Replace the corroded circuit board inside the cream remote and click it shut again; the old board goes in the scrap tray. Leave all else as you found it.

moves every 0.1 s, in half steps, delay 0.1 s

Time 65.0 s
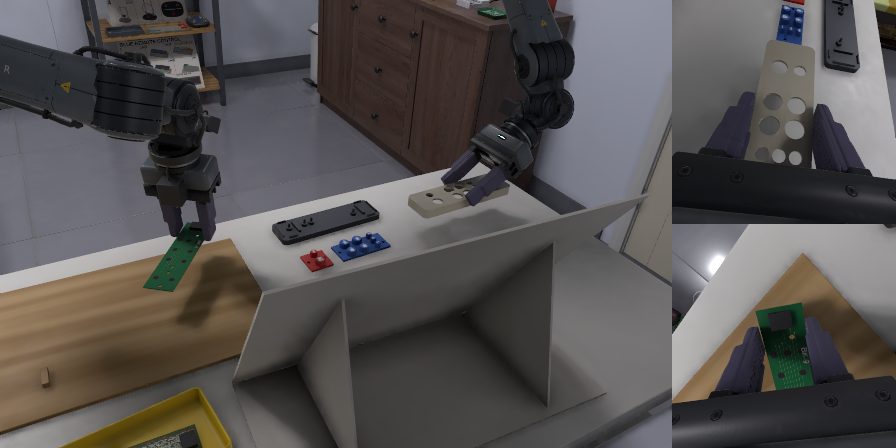C534 R452626433503599515598500479042e375549420 L559626467428557461452500588056e570519528

R517498535498536500500e495510592
R517500535498536500500e487500587
R515500535500536500500e481490572
R517498535500536498500e476482543
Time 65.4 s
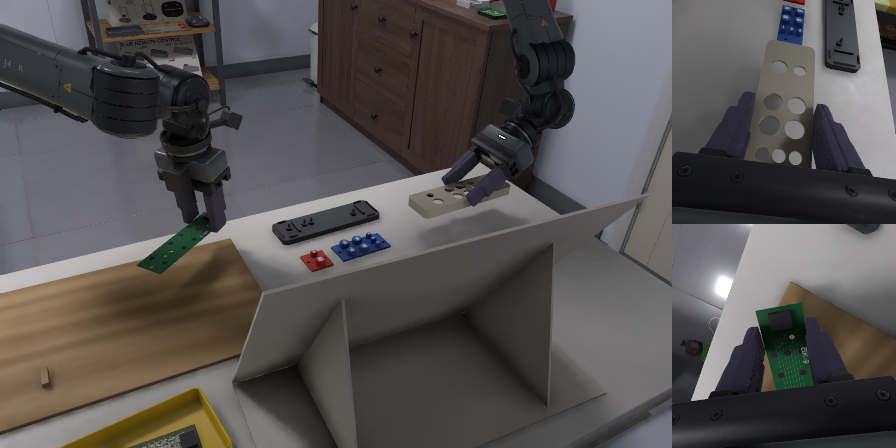C534 R455626441506599512588501452042e374552442 L559626466428557461452500588056e570519528

R519498533498536498500e470480510
R519498533498536498500e474482486
R521496535498536498500e484488469
R527498536498536498500e498498459
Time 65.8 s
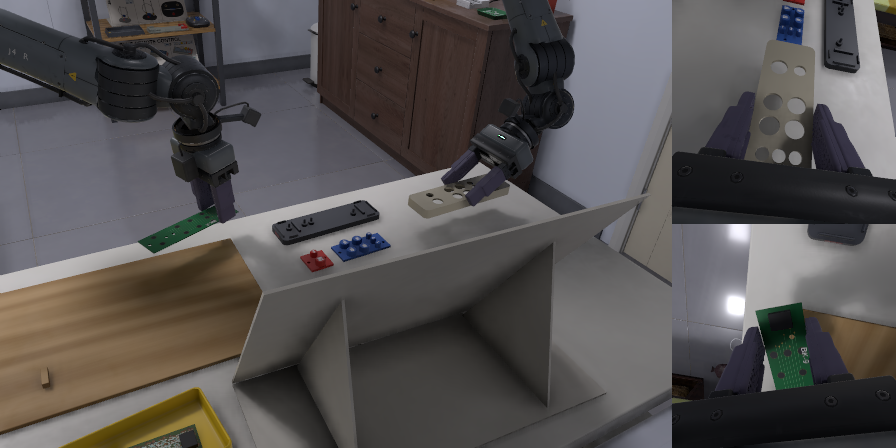C534 R458626449509599510571501430042e369549448 L559626467428557461452500588056e570519529

R535500537498534498500e517512456
R549500539500534500500e541526457
R565500540500534500500e563538467
R584498534500524500500e582546492
